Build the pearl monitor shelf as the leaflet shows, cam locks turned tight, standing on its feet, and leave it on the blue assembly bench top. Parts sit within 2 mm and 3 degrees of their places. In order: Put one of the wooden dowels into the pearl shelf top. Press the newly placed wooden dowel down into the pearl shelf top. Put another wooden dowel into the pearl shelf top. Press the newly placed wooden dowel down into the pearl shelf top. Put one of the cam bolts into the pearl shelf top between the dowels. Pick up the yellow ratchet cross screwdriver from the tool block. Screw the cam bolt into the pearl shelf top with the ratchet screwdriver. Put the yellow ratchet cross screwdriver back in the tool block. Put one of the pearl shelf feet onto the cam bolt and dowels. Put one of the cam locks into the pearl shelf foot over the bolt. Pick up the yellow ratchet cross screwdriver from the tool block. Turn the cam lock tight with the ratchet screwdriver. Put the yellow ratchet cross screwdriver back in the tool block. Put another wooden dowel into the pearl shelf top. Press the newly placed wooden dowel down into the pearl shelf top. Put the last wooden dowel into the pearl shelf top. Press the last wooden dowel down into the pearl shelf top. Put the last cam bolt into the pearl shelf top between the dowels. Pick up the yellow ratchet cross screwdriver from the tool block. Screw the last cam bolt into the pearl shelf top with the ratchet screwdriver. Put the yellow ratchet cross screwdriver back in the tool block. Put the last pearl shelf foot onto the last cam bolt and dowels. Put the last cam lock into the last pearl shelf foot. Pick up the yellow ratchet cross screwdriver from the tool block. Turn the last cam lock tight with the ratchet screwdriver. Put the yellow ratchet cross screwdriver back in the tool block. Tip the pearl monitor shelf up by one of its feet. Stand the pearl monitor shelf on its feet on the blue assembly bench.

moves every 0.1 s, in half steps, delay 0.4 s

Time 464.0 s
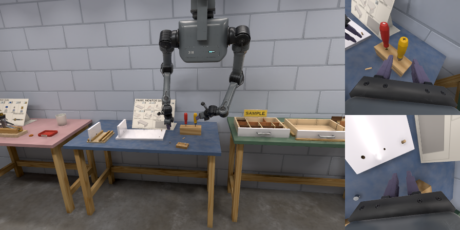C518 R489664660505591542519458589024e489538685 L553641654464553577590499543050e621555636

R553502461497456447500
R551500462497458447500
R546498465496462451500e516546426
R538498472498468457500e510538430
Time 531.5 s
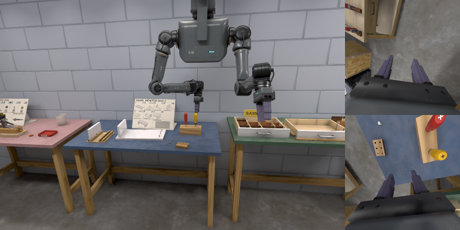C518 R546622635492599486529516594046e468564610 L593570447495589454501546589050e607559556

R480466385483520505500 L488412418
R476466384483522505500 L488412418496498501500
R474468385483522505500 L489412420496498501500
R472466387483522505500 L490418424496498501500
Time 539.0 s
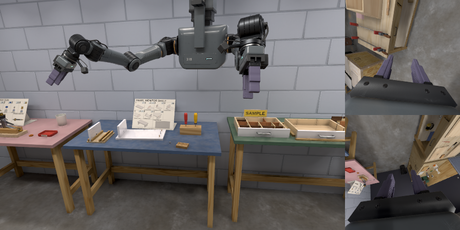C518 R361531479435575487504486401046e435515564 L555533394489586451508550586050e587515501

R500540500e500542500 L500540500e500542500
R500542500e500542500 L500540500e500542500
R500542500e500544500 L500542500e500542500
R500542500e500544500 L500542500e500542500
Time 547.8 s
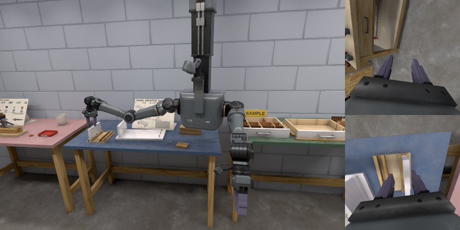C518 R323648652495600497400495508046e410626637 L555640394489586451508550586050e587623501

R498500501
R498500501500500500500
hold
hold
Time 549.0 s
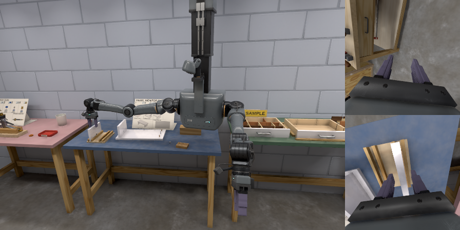C518 R321657660500600500401500516046e409615642 L555640394489586451508550586050e587623501

R499532498
R498522501
R498510501
R498502501
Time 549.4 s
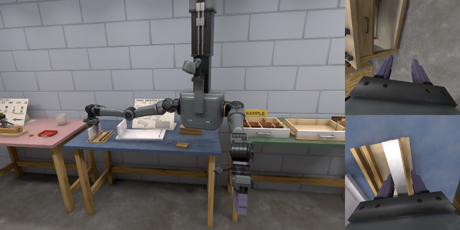C518 R322670660500600500401500516046e410621641 L555640394489586451508550586050e587623501

R500500500
R502500499500502500460
R500500500500502500460
R500500500500500500460
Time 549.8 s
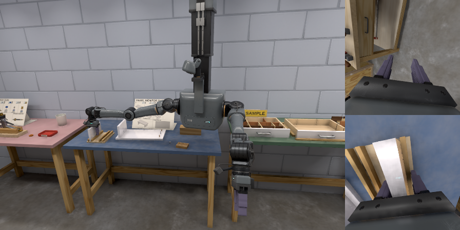C518 R322674660500600500401500516046e410622641 L555640394489586451508550586050e587623501

hold
R500500500
hold
R500500500500500500460
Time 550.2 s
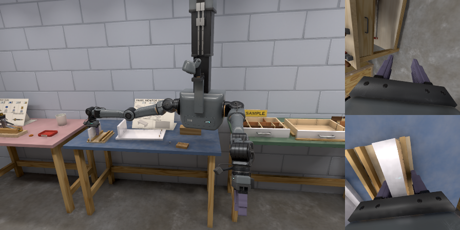C518 R322674660500600500401500517046e410622641 L555640394489586451508550586050e587623501

R500500500500500500471
hold
hold
hold
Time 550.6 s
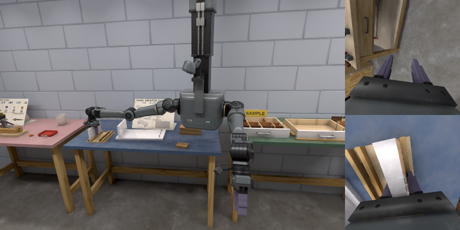C518 R322674660500600500401500516023e410622641 L555640394489586451508550586050e587623501

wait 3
R500488500
R500474500
R500458500
R502454499
R500460500
R500470500
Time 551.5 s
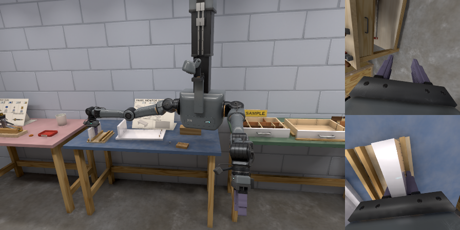C518 R322673660500600500401500516022e410622641 L555640394489586451508550586050e587623501

R501484502
R501494502
hold
hold
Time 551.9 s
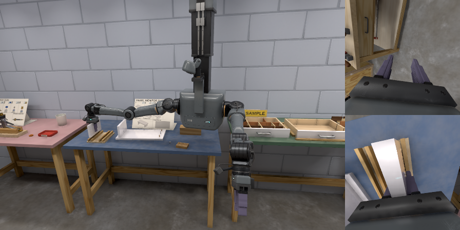C518 R322665660500600500401500516022e409620641 L555640394489586451508550586050e587623501

hold
hold
R498496501 L500498500
R498492501 L500494500
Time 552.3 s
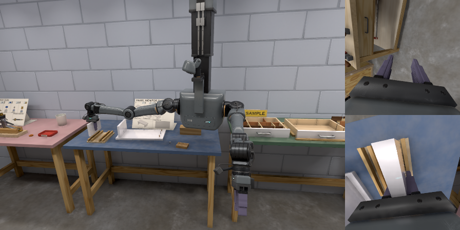C518 R322663660500600500401500516022e409619641 L555640394489586451508550586050e587623501

R500486500e502494501 L498488501e500488500
R500480500e502486501 L498482501e500478500
R500474500e501476502 L500474500e500472500
R498468499e500470500 L500470500e500468500
R498462501e500466500 L498464501e498464501
R498456501e500462500 L500458500e498460501
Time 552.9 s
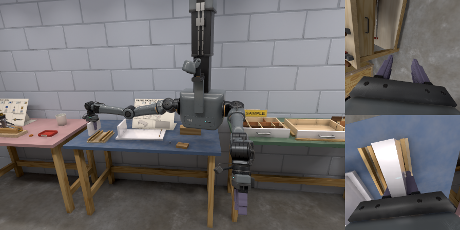C518 R322661660500600500401500516022e409618641 L555639394489587451508550586050e587622501

R500454500e500460500 L500456500e498458501
R500454500e500460500 L500456500e500458500
R500460500e499462498 L498460501e500460500
R500464500e499464498 L500464500e500464500
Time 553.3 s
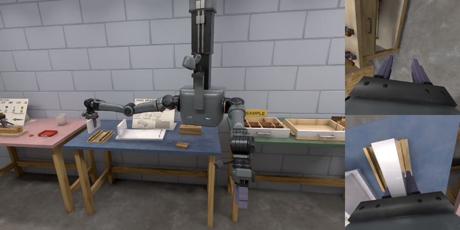C518 R322654660500600500401500516022e409612642 L555632394489587451508550586050e587615501

R500462500e500464500 L500464500e498464501
R498460501e500462500 L500462500e498462501
R498462501e500464500 L498464501e500462500
R500464500e500466500 L500466500e500464500
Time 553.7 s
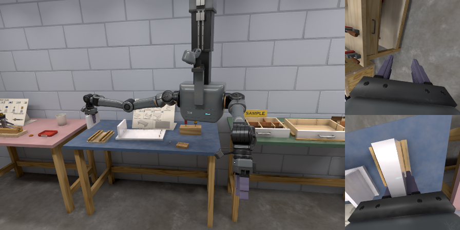C518 R322645660500600500401500516022e409603642 L555622394489586451508550586050e587606501

R500464500e500466500 L500466500e500464500
R500466500e500466500 L498468501e500466500
R498462501e500464500 L500464500e500464500
R498462501e500466500 L500464500e500466500
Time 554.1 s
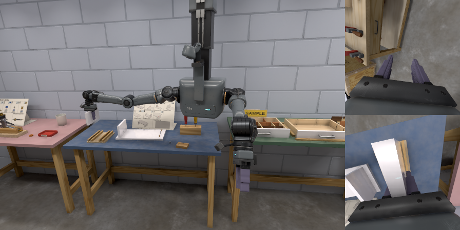C518 R322637660500600500401500516022e409595642 L555614394489587451508550586050e587598501

R500470500e500472500 L500472500e500470500
R500468500e502470499 L500472500e499468502
R500462500e500464500 L500464500e498464501
R498462501e500464500 L498464501e500464500
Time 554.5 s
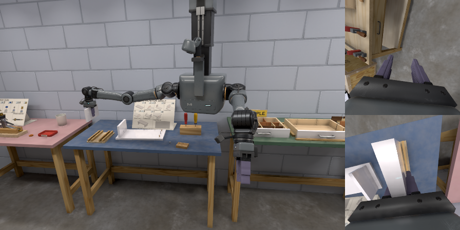C518 R322629660500600500401500516022e409587642 L555607394489587451508550586050e587590501

R498464501e500466500 L498466501e500466500
R500468500e500470500 L500470500e500470500
R500470500e501472498 L500472500e498470501
R500466500e499468498 L500468500e498466501
